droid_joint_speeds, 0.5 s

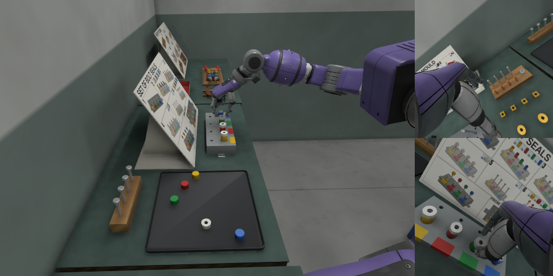R joints 19 72 26 93 76 -65 -7, 473 -530 79, 1 0 -100, 100 2 1, 15, tips 15 27 124, 15 68 125, 6 45 63, -10 44 56. L joints 134 76 -75 136 79 -88 60, 430 238 232, 0 0 -100, -100 0 0, 96, tips 15 12 123, 21 -106 124, 4 -106 125, -13 -107 122. Torso joints 346. Base. Camera 528 326 516, 0 -84 -54, -100 1 -1

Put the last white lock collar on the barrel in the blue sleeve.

[0.16, 0.21, -0.37, 0.55, -0.18, 0.06, 0.74, 0.77, 0.000, -0.007, 0.000, 0.000, 0.005, 0.000, 0.000, -0.002, 0.021, 0.000, -0.007, 0.020, 0.00, 0.00, 0.00, 0.00, 0.00, 0.00, 0.00, 0.00, 0.000, 0.000, 0.000, 0.000, 0.000, 0.000, 0.000, 0.000, 0.000, 0.000, 0.000, 0.000, 0.000, 0.000, 0.000, 0.000]
